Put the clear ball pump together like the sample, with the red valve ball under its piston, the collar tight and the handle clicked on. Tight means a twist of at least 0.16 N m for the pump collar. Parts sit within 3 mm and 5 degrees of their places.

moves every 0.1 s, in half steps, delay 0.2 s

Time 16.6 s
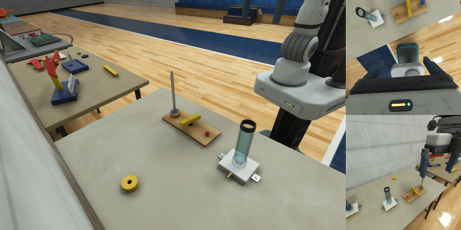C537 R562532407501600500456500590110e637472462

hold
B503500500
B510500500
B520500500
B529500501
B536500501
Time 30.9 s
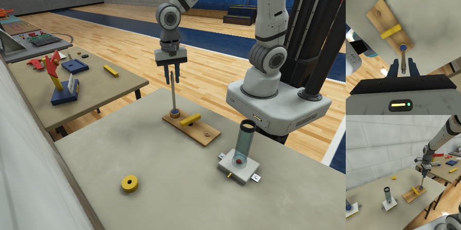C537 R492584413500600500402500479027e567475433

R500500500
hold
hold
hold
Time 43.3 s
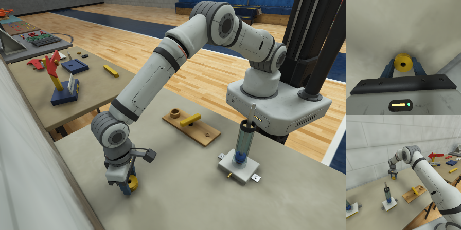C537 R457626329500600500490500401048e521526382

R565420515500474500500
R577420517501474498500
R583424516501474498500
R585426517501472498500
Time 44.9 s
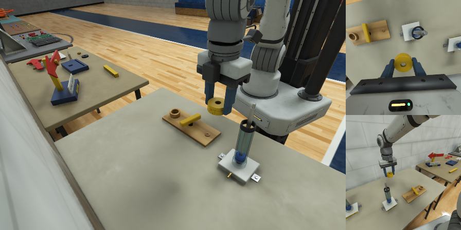C537 R524566345500600500562500422048e573476415

R581464516501478498500
R567480513501482498500
R546500509501486498500
R526514504501492498500
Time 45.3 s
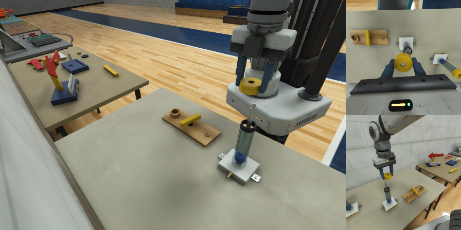C537 R543556349499600500575500434048e584473427

R510516501500496500500
R504510501500496500500
R500506500
hold
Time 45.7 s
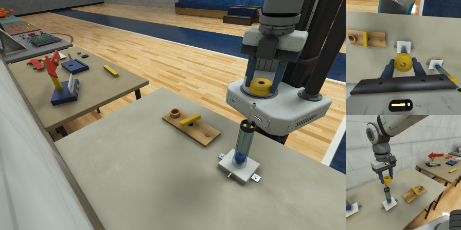C537 R548558350500600500579500439048e586472430

R500502500
hold
hold
hold
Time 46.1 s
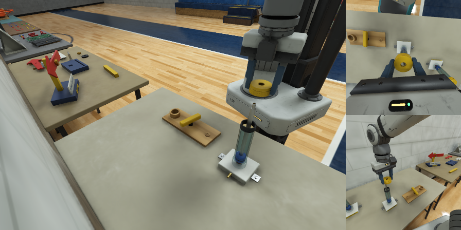C537 R548559350500600500580500440048e586473430

R492502491
R487504481
R481516473
R481530473
R487536481
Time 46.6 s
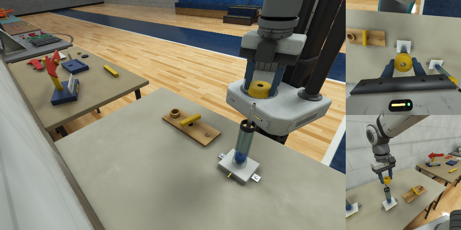C537 R547560348500600500580500440048e585473428

R496536492
R500532500
R502526501
R500520500
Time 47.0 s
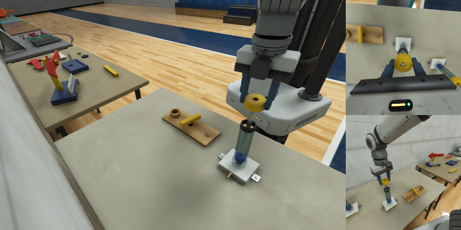C537 R544567344500600500580500440048e582474422

R500520500
R500526500
R500534500
R498534499
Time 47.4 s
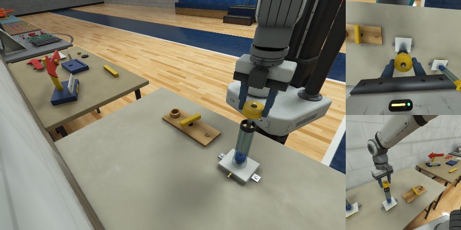C537 R544572344500600500580500440048e581474420

R499530502
R499524502
R500516500
R500510500
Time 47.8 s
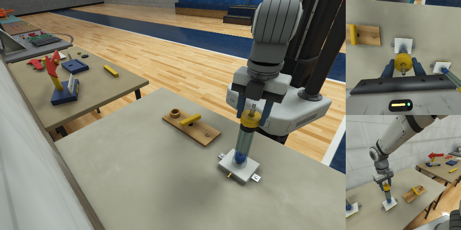C537 R544579344500600500580500440048e579475417

hold
hold
hold
R502502501500528500500
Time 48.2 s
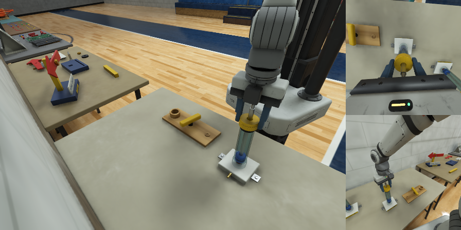C537 R544581344500600500580500440048e579475416

R503502499500562500500
R501502498500590500500
R501502498498610499500
R501502498498618499500
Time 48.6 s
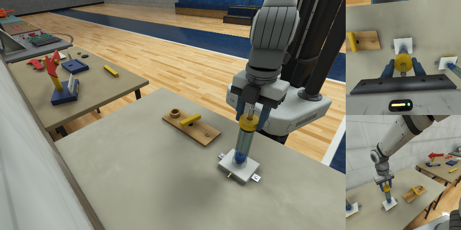C537 R544581344500600500565500424048e579475416

R500502500498620499500
R500502500498622499500
R500502500498622499500
R500502500498620499500
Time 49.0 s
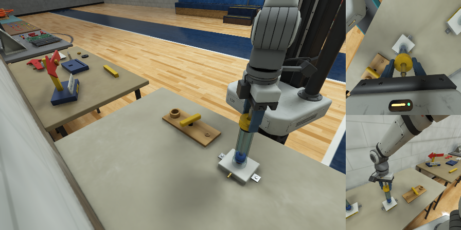C537 R544581344500600501486500401048e579475416

R500502500498620499500
R500502500498622499500
R499502502497622501500
R499502502497620501500
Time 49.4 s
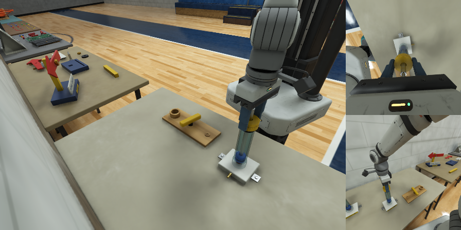C537 R544581343500600501414501449048e578475415

R501502503497620501500
R501502503498622499500
R501502503500622500500
R501502503500620500500
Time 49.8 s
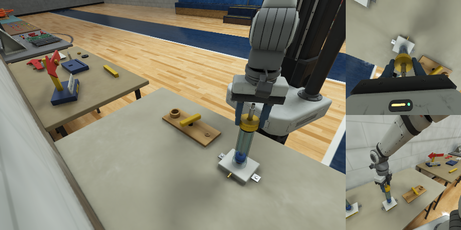C537 R543582343500600500406500535048e579475415

R501502503498620499500
R503502503498622499500
R503502503498622499500
R504502501498620499500
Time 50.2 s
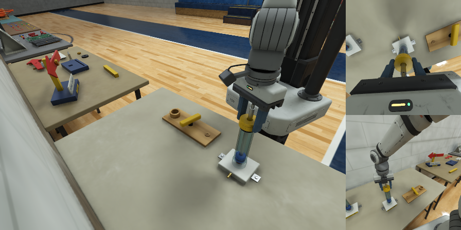C537 R543582344500600500469499595048e578475415

R504502501496620499500
R504502501496622499500
R504502501497622501500
R504502499497620501500
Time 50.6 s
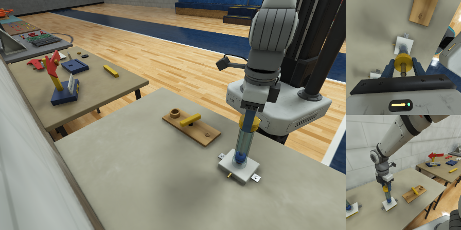C537 R543582344500600501555499584048e578475415

R504502499497618501500
R503502499497600501500
R503502499497572501510
R503502499499512502500
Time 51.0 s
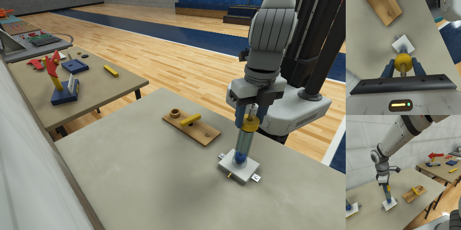C537 R544582344501600501599499510048e578475415

R501502498499454502500
R501502498499412502500
R500498500500390500500
R500498500502382501500
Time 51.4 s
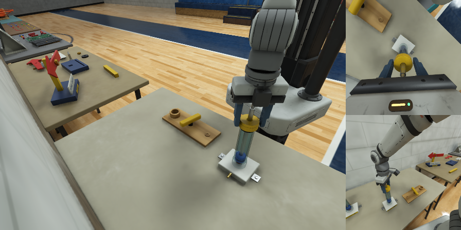C537 R544582344500600500600500497058e579475415

R498498499502380501500
R500500500500380500500
R500500500500382500500
R500500500500382500500
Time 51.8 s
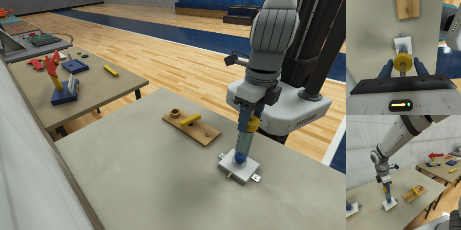C537 R544582344500600500567500574058e578475415

R500500500502380501500
R500500500502380501500
R500500500500380500500
R500500500500380500500
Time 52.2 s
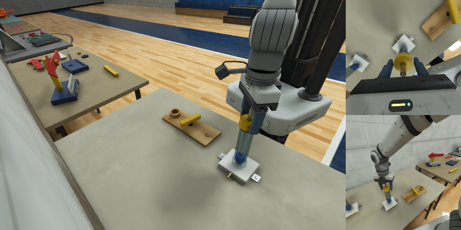C537 R544582344500600500485500599058e578475415

R500498500500380500500
R500498500502380501500
R500500500501382503500
R500500500500382500500
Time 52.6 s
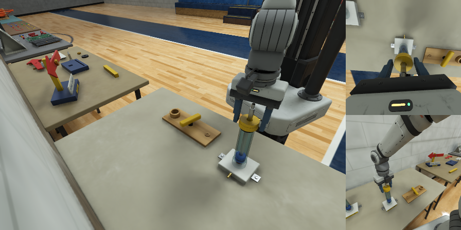C537 R544582344500600500413500549058e578475415

R502500501500380500500
R500500500502380501500
R500500500501380503500
R500500500500380500500
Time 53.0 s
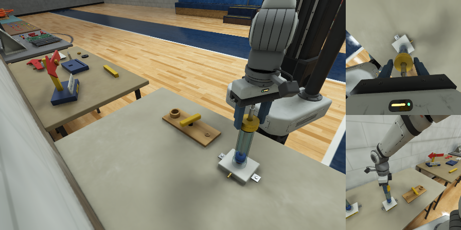C537 R544582344500600500407500463058e579475415

R500500500500382500500
R500500500500382500500
R500500500502384501500
R499500502502398501500
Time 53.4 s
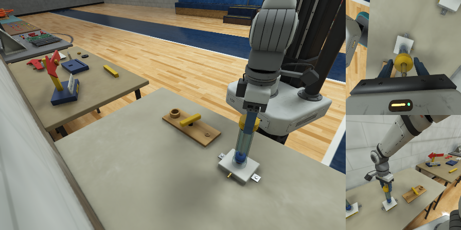C537 R544582344500600500470500404058e578475415

R500500500500424500486
R500500500500486500500
R500500500500548500500
R500500500498590499500
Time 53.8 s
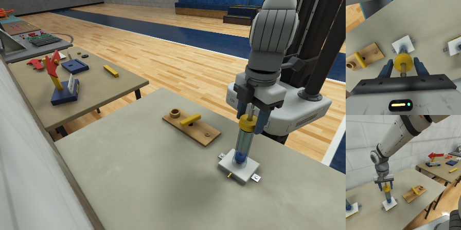C537 R544582344500600500543500410058e578475415

R500500500498610499500
R500500500498618499500
R500500500498620499495
R500500500498620499500
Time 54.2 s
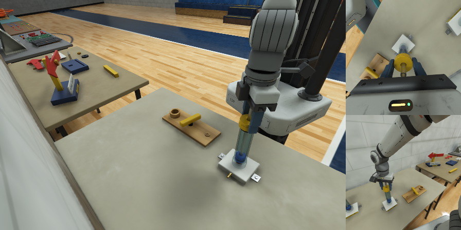C537 R544582344500600500488500401048e578475415

R499500502498620499500
R501500503498620499500
R501500503500620500500
R501500503500620500500
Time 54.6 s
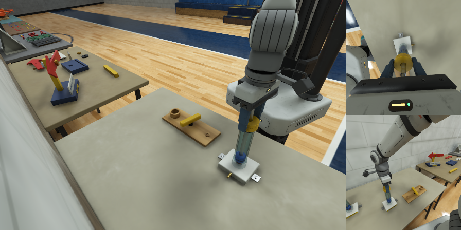C537 R544582344500600500415501448048e578476415

R501500503500618500500
R501500503500618500500
R501500503500620500500
R502500501500620500500
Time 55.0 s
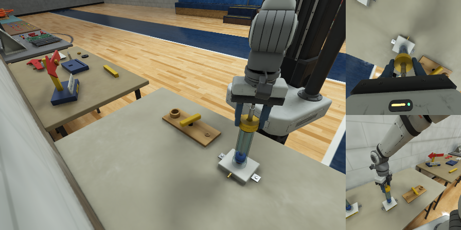C537 R543583344500600500406500534048e578476415

R502500501498620499500
R502500501498620499500
R504500501500620500500
R504500501498620499500
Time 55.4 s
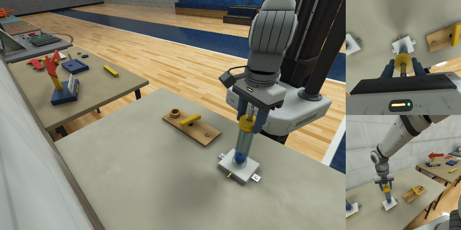C537 R543583344500600500468500595048e578476415

R502500501498618499500
R502500501498618499500
R502500501498620499500
R503500499497620501500
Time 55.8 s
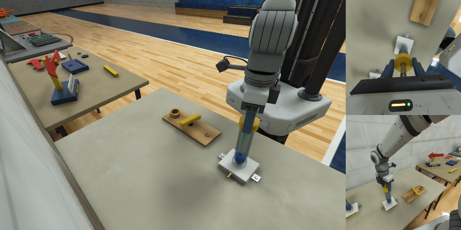C537 R543583344500600501553499585048e578476415

R503500499497616501500
R503500499497602501500
R503500499497582501500
R502500501499546502500
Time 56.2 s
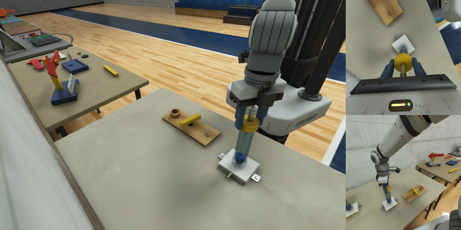C537 R544583344500600501599499512048e578476415

R502498501500516500500
hold
hold
R502498501500464500510
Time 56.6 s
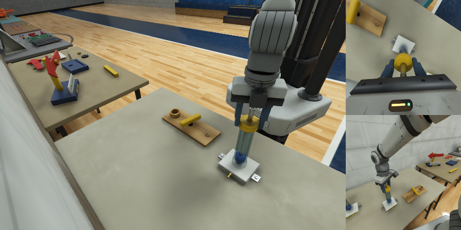C537 R544583344500600500596500474048e578476415

R502498501499428502509
R502498501499402502500
R502500501502386501500
R500500500502380501500
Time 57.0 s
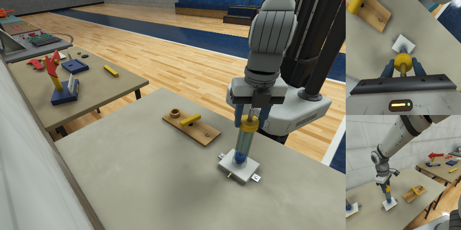C537 R544583344500600500600500498049e578475415

R499500497500380500500
R500498500500382500500
R500500500502382501500
R500500500502380501500
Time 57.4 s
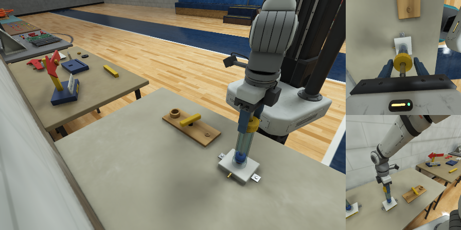C537 R544583344500600500566500575057e578475415

R500500500500380500500
R500500500500380500500
R500500500500380500500
R500500500502382501500
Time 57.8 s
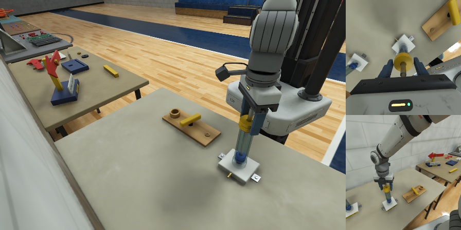C537 R544583344500600500482500598057e578476415

R500498500501382503500
R500500500500380500500
R500500500500380500500
R500500500502380501500
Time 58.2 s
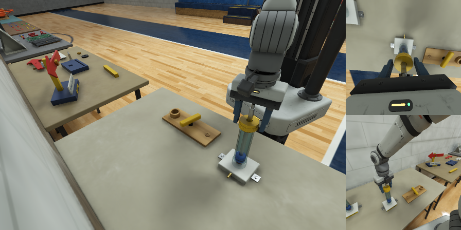C537 R544583344500600500412500548057e578475415

R500498500502384501500
R500500500500396500500
R499500502500422500487
R500500500500486500500
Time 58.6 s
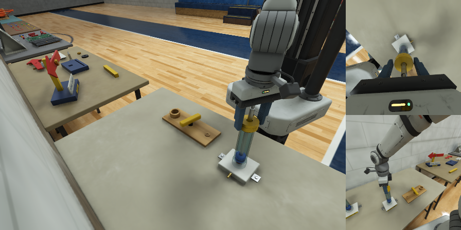C537 R544583344500600500407500462057e578476415

R500500500500550500500
R500500500500592500500
R502500501500612500500
R502500501498618499500
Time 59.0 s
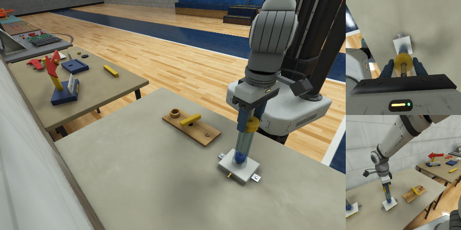C537 R544583344500600500414500449049e578476415

R502500501498620499495
R502500501500620500500
R502500501501618498500
R502500501498618499500
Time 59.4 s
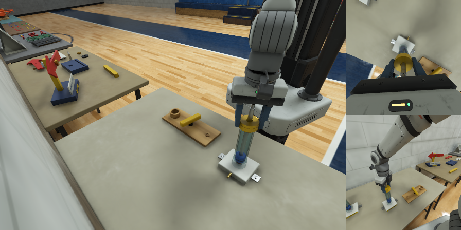C537 R543583344500600500405500532048e578476415

R502500501498620499500
R502500501499620497500
R502500501499620497500
R502500501498620499500
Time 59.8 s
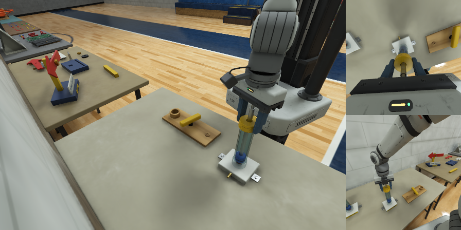C537 R543583344499600501466499594048e578476415

R502500501498620499500
R502500501497620501500
R502500501497620501500
R502500501497620501500
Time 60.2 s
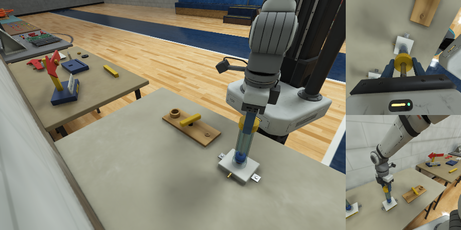C537 R543583344500600501552499585048e578476414

R502500501497616501500
R502500501497604501500
R502500501497580501510
R502500501500516500509
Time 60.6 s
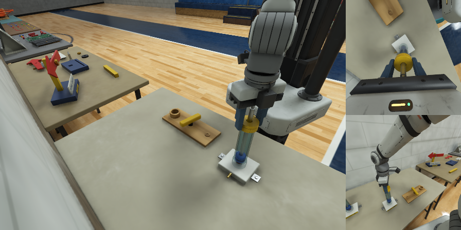C537 R544583344500600501599500514048e578476415

R502500501502450501500
R500498500500406500500
R500498500500388500500
R500500500499382502500
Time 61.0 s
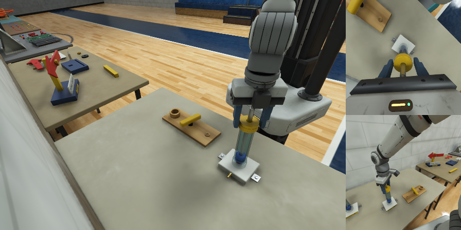C537 R544583344500600500600500498057e578476415

R500500500499380502500
R500500500502380501500
R500500500502382501500
R500500500502380501500
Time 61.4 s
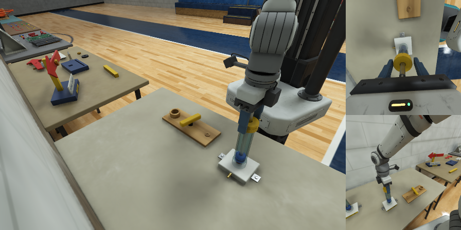C537 R544583344500600500566500575057e578475415

R500498500502380501500
R500498500500380500500
R500500500500382500500
R500500500502382501500
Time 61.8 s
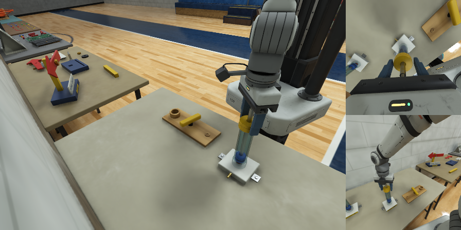C537 R544583344500600500483500598057e578476415

R500500500502380501500
R500500500502380501500
R500500500500380500500
R500500500500380500500
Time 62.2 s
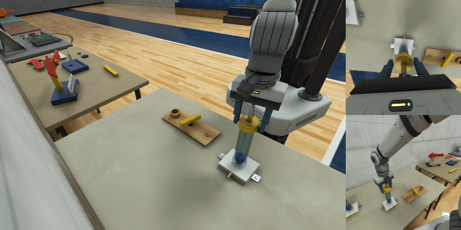C537 R544583344500600500412500548057e578476415

R500500500502384501500
R500500500502396501500
R500500500500422500483
R500500500500486500500
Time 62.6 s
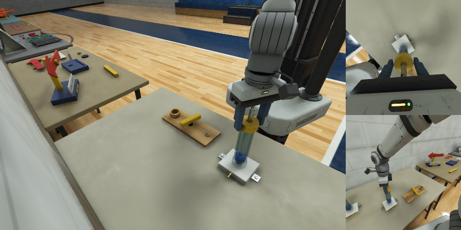C537 R544583344500600500407500462057e578476415

R500500500500550500500
R501500503500592500500
R501500503498612499500
R501500503498618499500
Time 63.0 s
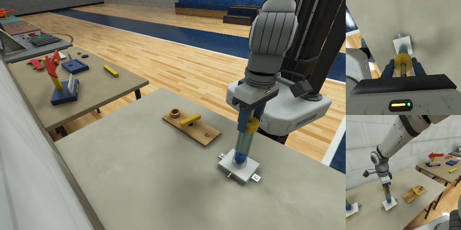C537 R544583344500600500414500449048e578476415

R501500503500620500490
R501500503500620500500
R501500503498620499500
R502500501498622499500
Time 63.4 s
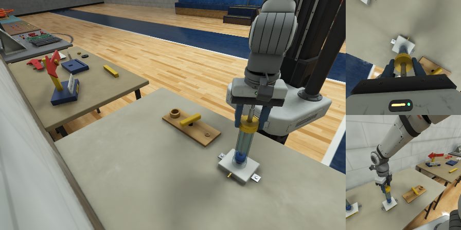C537 R543583344500600500405500531047e578476415

R502500501498622499500
R502500501498620499500
R502500501498620499500
R502500501498620499500
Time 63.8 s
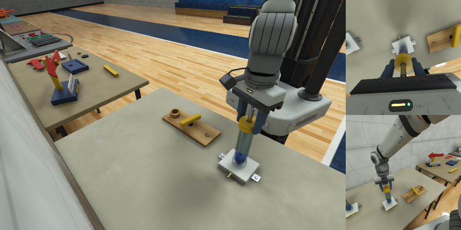C537 R543584344500600501466500594047e578476414

R502500501497620501500
R502500501497620501500
R502500501497620501500
R503500499497620501500
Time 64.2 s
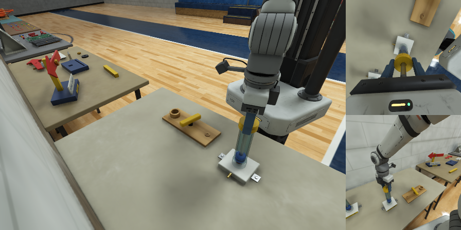C537 R543584344500600501552499586047e578476414

R503500499497616501500
R503500499497604501500
R503500499497586501500
R503500499497550501500
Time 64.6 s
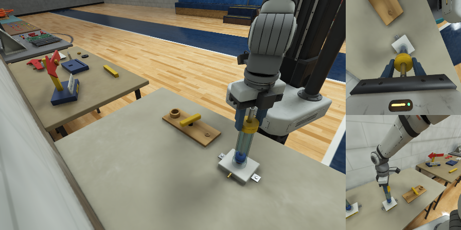C537 R544584344501600501599499514047e578476414

R500500500497518501500
R502500501499508502500
hold
hold
